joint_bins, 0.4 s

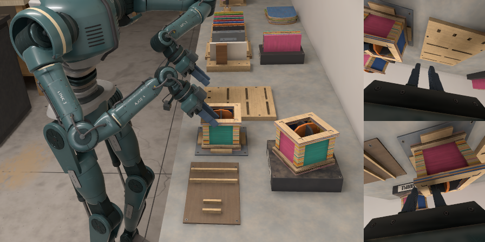R joints 32 16 -47 108 12 -80 33, 515 -27 99, 64 23 -73, -34 94 0, 34. L joints 82 36 -104 134 34 -104 119, 412 150 142, 66 24 -71, -35 94 0, 22. Torso joints 487. Base. Camera 945 -1049 758, -41 76 -51, 90 44 -6

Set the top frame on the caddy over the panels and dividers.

127 132 131 147 130 112 130 78 128 128 128 128 128 128 128 51 128 128 128 128
